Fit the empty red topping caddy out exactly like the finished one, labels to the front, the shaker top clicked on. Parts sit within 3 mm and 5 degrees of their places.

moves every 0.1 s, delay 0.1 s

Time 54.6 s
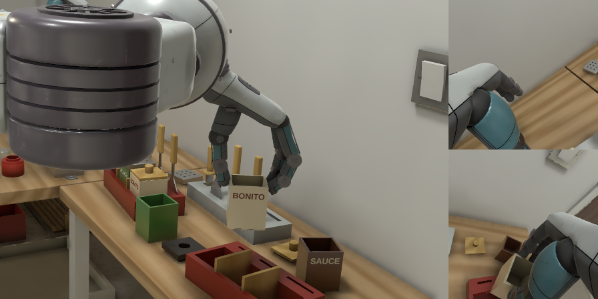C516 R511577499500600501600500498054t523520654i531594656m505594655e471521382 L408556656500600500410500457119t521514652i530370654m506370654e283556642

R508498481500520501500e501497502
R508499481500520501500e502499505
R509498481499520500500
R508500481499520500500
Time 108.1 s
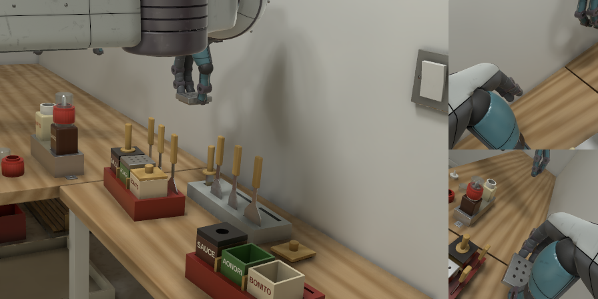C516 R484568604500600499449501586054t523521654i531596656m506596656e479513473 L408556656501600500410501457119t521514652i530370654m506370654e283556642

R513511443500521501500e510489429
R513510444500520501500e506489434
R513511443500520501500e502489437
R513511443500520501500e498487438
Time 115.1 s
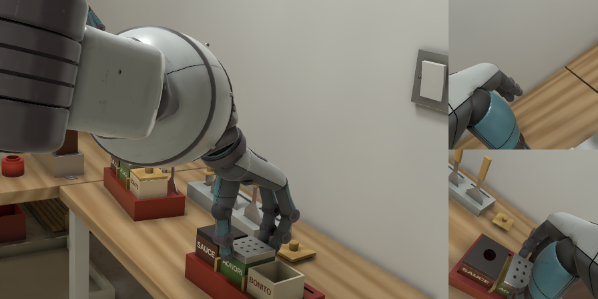C516 R512599487501600500581499559056t522519653i530595655m506596655e458513364 L408556656500600500410501457119t521514652i530370654m506370654e283556642

R500492500t500496500i500505500m500505500
R500484501t500492500i500509499m500509499
R504476508t500491500i500510500m500510499
R510473518500499501500t500494500m500506500
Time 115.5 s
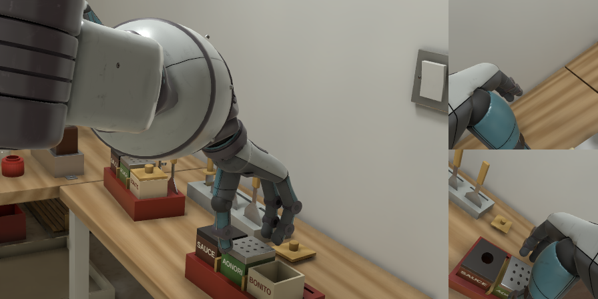C516 R512595488501600500581499558068t522514653i531602654m506602655e458513363 L408556656500600500410501457119t521514652i530370654m506370654e283556642

R518483534m500502500e521485531
R524498545i499500500
R527510551
R528515551
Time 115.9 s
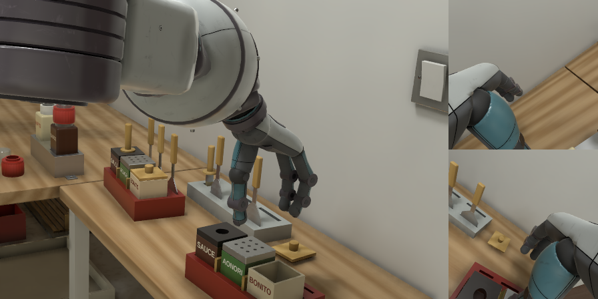C516 R519590502500600500580500559077t522509653i530606655m506606654e465508374 L408556656500600500410500457119t521514652i530370654m506370654e283556642

R527518549500499500500e526503554
R525521547500499500500e523505554
R522527541e518508547
R518532533
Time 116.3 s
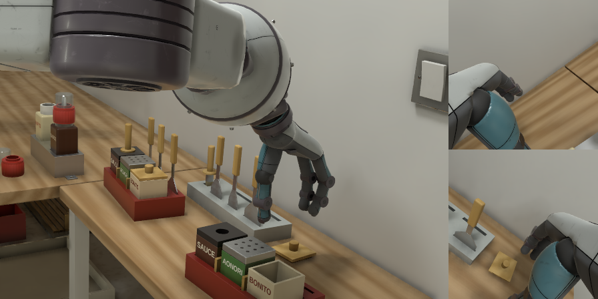C516 R529598521499600499580501560076t522509653i530606655m506606654e476509396 L408556656500600500410500457119t521514652i530370654m506370654e283556642

R512530520
R506524509
R502513501
hold
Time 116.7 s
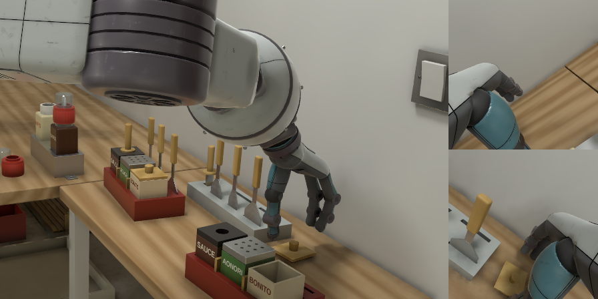C516 R534608529499600499580501560076t522509653i530606655m506606654e480514408 L408556656500600500410500457119t521514652i530370654m506370654e283556642

R499501499
hold
hold
hold
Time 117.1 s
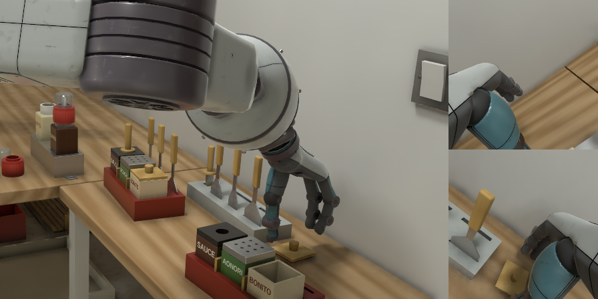C516 R534609529500600500580500560076t522509653i530606655m506606654e480516408 L408556656500600500410501457119t521514652i530370654m506370654e283556642

R500505500t500502500i500499500m500498500
R500510500500500501500t500501500i500501500m499500500
R500516501t500505500i500497500m500499500
R501518501t500502500i500499500m500499500e501506504
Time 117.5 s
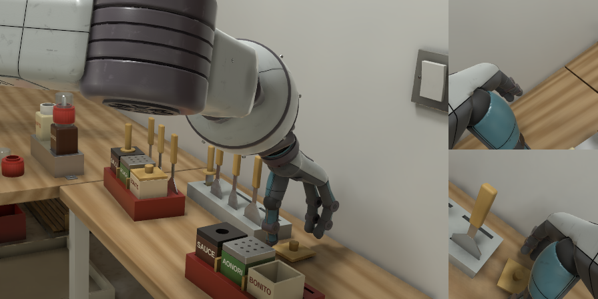C516 R533612529499600500580501560075t522510653i530606655m505605654e480517408 L408556656500600500410501457119t521514652i530370654m506370654e283556642

R500518501500499500500t500501500i501500500m501500500
R500514500t500506500i500496500m500497500
R499508500t499501500i500499500m500499500
Rt500503500i500498500m500499500
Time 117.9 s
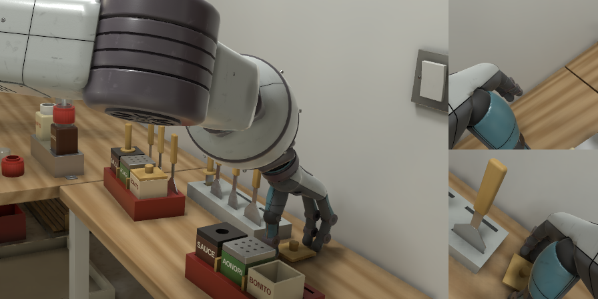C516 R534617529499600500579501561071t522513653i530605655m506605654e481519410 L408556656500600500410500457119t521514652i530370654m506370654e283556642

Rt500498500m500499500
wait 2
Rt501510500i500493500m500494500
hold
Ri500493500m500494500
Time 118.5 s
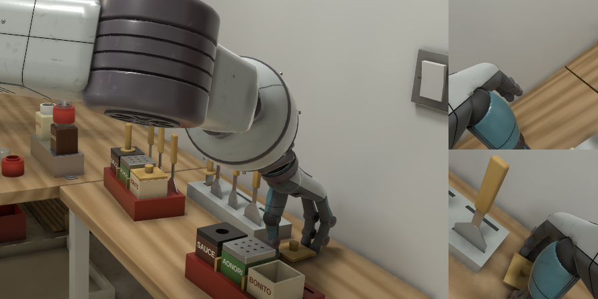C516 R533618529499600500579501561061t522518653i530599655m506600655e481520410 L408556656500600500410500457119t521514652i530370654m506370654e283556642

Ri500493500m500494500
Rt501506500m499495501
Rm499495501
Rt501508500i500496500m499495501
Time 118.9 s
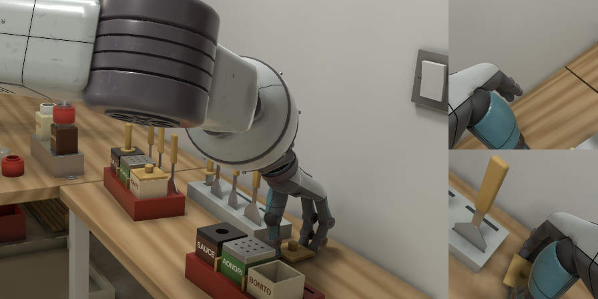C516 R533618529499600500579501561054t523521654i530595655m506596655e481520410 L408556656500600500410501457119t521514652i530370654m506370654e283556642

Rm500494500
Rt500508499
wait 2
R500493499
R499483497
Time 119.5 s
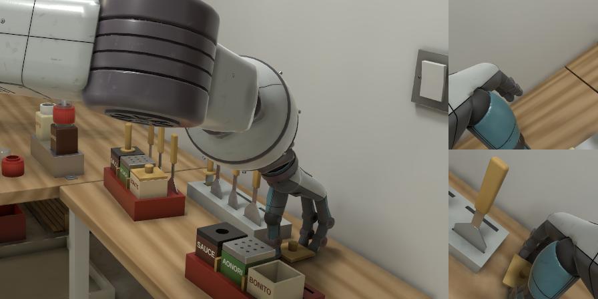C516 R534618529499600500579501561054t523521654i530595655m505594656e481520410 L408556656500600500410501457119t521514652i530370654m506370654e283556642

R498468489e496483485
R495460477e492477474
R492459463
R489465453500501501500
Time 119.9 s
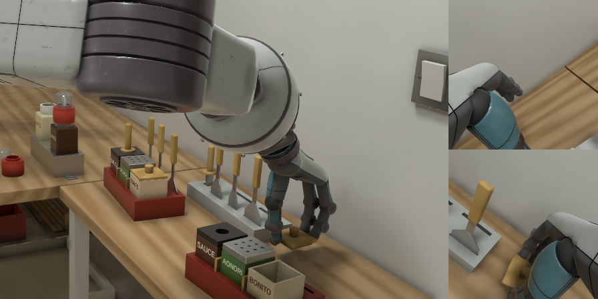C516 R533608525499600500579501561054t523521654i530595655m505594657e479514404 L408556657500600500410500457119t521514652i530370654m506370654e283556642

R488471448
R489473447e475489448
R489474446
R488475446500501500500
